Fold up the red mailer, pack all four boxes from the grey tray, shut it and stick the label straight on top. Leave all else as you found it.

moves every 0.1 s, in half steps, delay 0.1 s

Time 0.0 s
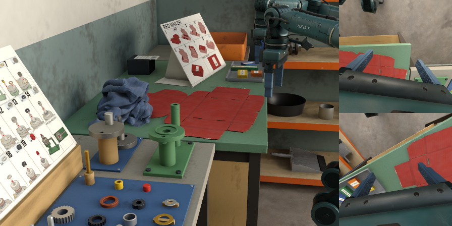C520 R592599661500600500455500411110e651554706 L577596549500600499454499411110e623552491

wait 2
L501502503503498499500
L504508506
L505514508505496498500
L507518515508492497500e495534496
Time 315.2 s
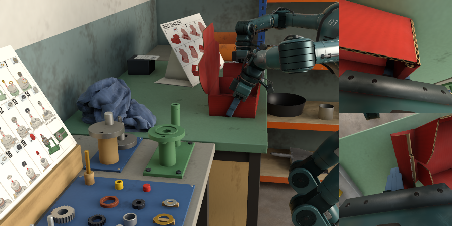C520 R574622668493597476475476406000e629569735 L550630593458590512474500403009e582561515

R487478461449500515514
R489478472462500511500
R494478487472500506526
R493480489481500504500
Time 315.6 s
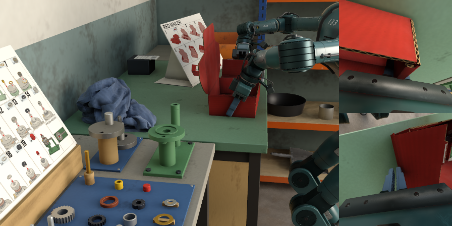C520 R572617661484581443479441422011e638575740 L550630593457590511474500404009e582561515

R494482483488500504522
R491490473
R489496468498500499514
R486502463
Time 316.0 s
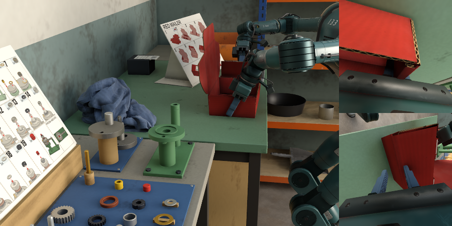C520 R571613657482574435481433428042e639576740 L550630593457590511474500404009e582561515

R486504463502500501500
R489506466509500499500
R490506470514500497500
R494504481510500495500
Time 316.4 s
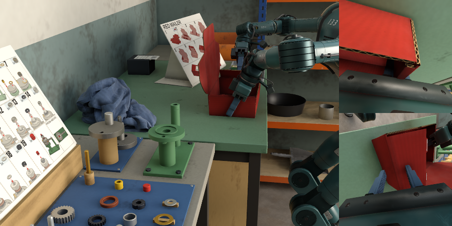C520 R569613650482576437481435427050e632576737 L550630593457590511474499404009e582561515

hold
hold
R496514494524500492503e465474478
R495524490550500487500e429448450
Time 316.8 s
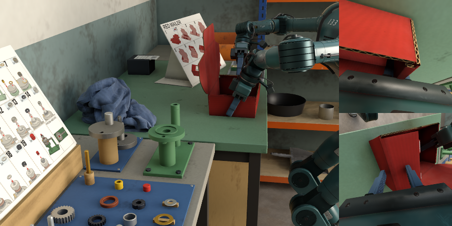C520 R568613648484579441479439424050e629575735 L550630593457590511474499404009e581561515

R495526490561502487500
R495526496562502489497
R496526500563504498500
R494526504560506512491
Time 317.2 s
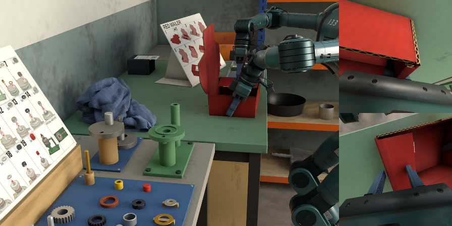C520 R568618646491597476475474407050e614565722 L550630593457590511474499404009e582561515

R491532514543504529500
R487536523524502539500
R491540524514500542500
R497534518509500538460
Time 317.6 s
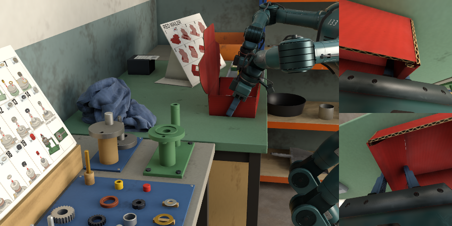C520 R566624648473596508474500404042e608560713 L550630593457590511474499403009e581561515

R500522511505500521460
R502516511505502504466
R501516515
hold
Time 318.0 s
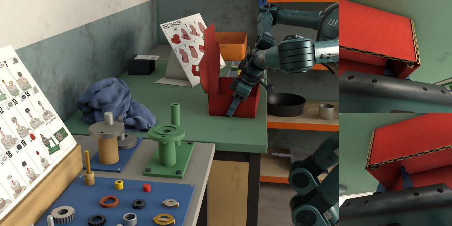C520 R566627649454588510474498403024e609561715 L550630593458590511474500404009e581561515

hold
R499518513
hold
R501520513
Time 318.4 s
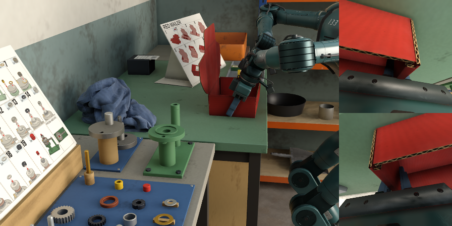C520 R566626650454588509474497403019e609561716 L550630593458590511474500404009e581561515

R499526513
R500534511507500494491
R499546508506500496500
R499552504
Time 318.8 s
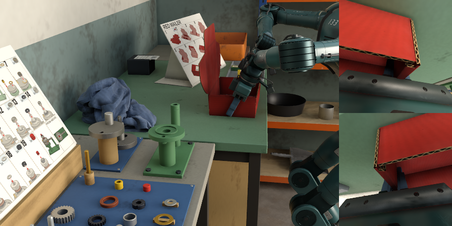C520 R566627651455588511474499403010e609561716 L550630593458590511474500404009e581561515

R499538504
hold
R499534504502500501496
R497534503502500501509
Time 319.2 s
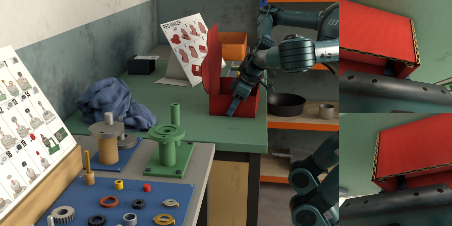C520 R567630651456589512474500403010e609562715 L550630593458590511474500404009e581561515

R497532503501500503490
hold
R497532503
hold
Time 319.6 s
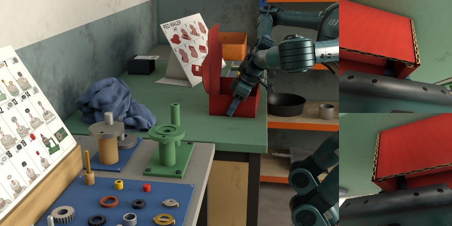C520 R567630651456589512474500403009e609563715 L550630593458590511474500404009e581561515

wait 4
R496504500500500500500 L496504500500500500500
hold
hold
L500504500500500500500
R500504500500500500500
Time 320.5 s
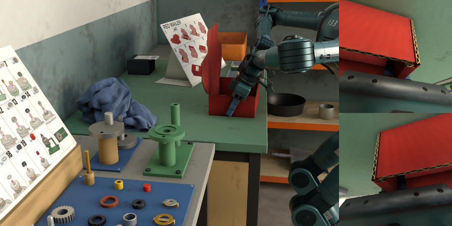C520 R566630651456589512474500403009e609562715 L549630593458590511474500404009e581561515

R500502500500500500515 L500504500500500500515
L499502497
R500496500 L498498493
R503482499 L501482492
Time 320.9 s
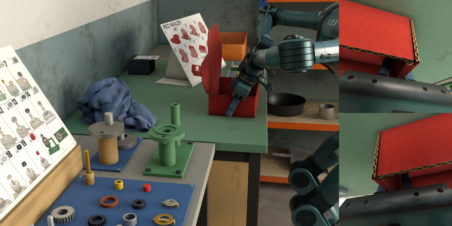C520 R566630651457589512474500403024e609562715 L549630593458590511474500404024e582561515

R508458497499500497510 L507462494499500497510
R517432494497500486500 L517434496498500489500
R523416496493500474500 L524418494495502479500
R526412504491500469500 L524410488493506474500e511452498
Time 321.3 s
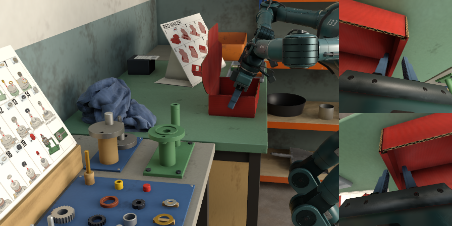C520 R569619650463592510474500403034e610557716 L552619592463593510474500403034e583558513

R527424525490500464525 L519410473488516474500
R523456564489500462500 L505418446487538478500
R518488599490500464500 L492430420486560480500
R518506622494500472500 L484436406486572482503
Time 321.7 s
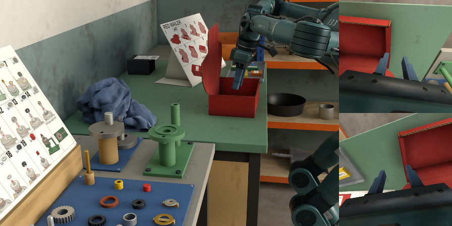C520 R574606660488599503474500403056e616552722 L554601583481598507455498411034e588550509

R522512633496498481500 L481438403486576482500
R527516638497498490500 L481436399486578482500
R529518639e596514558 L485444411487570484500
R528518635 L491470450492540493500
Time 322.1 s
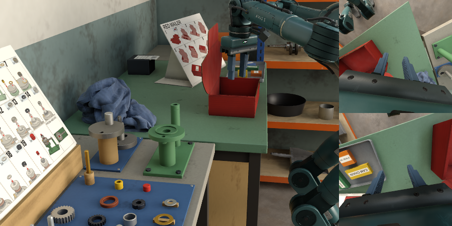C520 R579608688500600499475499403059e632557737 L551588562498600503415499448037e595551502

R528516630 L496492483
R528518630501498498500 L499500497498502499500
R526516630
R527516626
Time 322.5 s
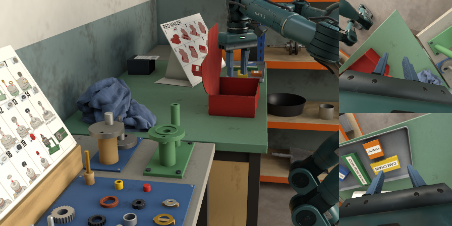C520 R584612717500600499476499403059e652560746 L550585558500600500409500458037e596550501

R528518628
R526516628502498501500
R523514614
R513508563
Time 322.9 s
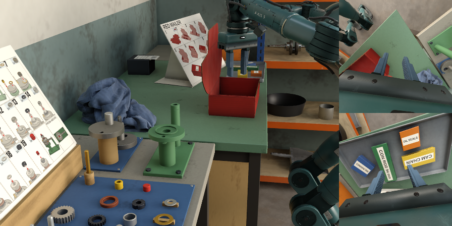C520 R590615744500600499477499403059e664564748 L550585558500600500409500458037e596550501

R504502519
R498500499
hold
R499510497
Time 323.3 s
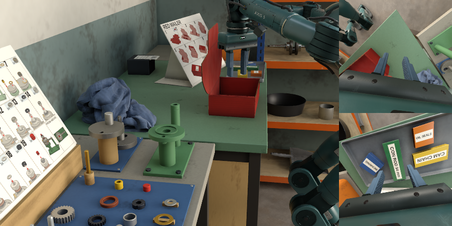C520 R591616750500600500477500403059e666564748 L550585558500600500409500458037e596550501

R501542498
R503568499500498500500e503508499
R503568499e501508498
R501552498e498508499
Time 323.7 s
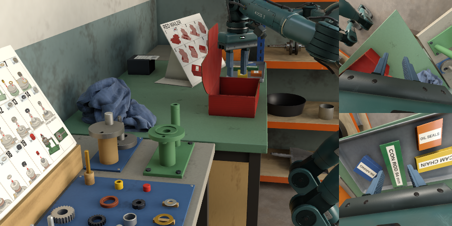C520 R591625749500600500478500403059e666565748 L550585558500600500409500458037e596550501

R500528500e498506499
R500528500498500499481e497504501
hold
hold
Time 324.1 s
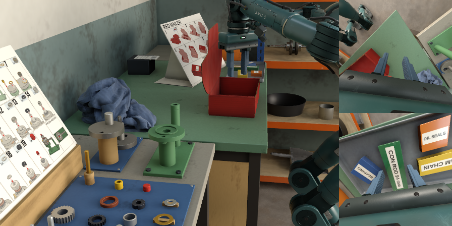C520 R591627750500600504477504403054e666566748 L550585557500600500409500458037e596550501

hold
hold
R503520499
R503520499496500499492
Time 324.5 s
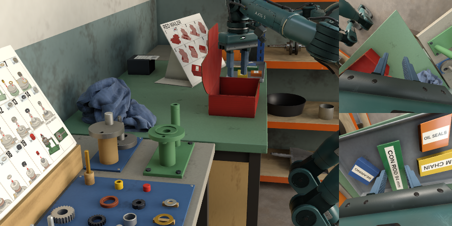C520 R591628749499600501477501403046e666566748 L550585557500600500409500458037e596550501

hold
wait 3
R502482494
R500450483
R488436446
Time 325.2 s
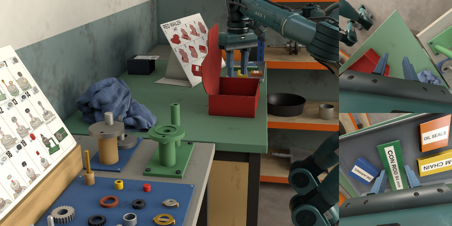C520 R591627749500600500477500403045e666566748 L550585558500600500409500458037e596550501

R480448407
R471464380
R469472366e440484490
R470476360500502500500e427476483
